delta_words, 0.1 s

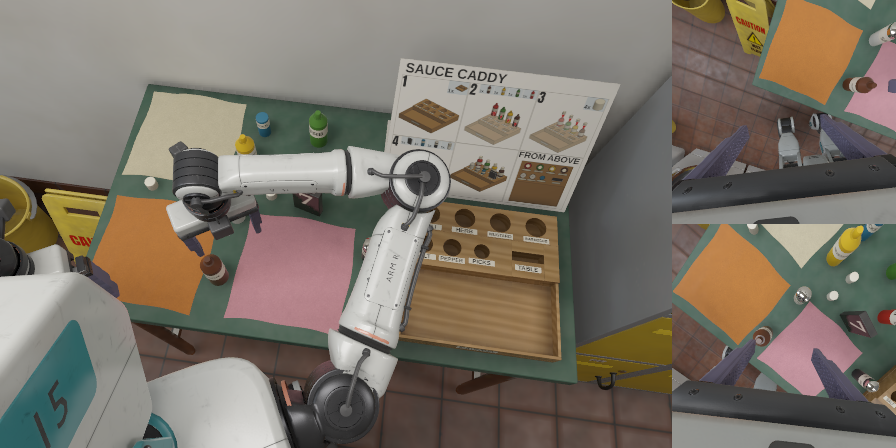R -189 848 337, -3 100 6, 91 0 42, 100. L -428 807 201, 0 100 0, 93 0 37, 128. Base. Camera 1838, 1 92 40, 100 -1 0

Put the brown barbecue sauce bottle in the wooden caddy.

R left 31 down 19 near 13 tipaway 3 ccw 4 tipleft 1 close 31 L right 0 B500500500
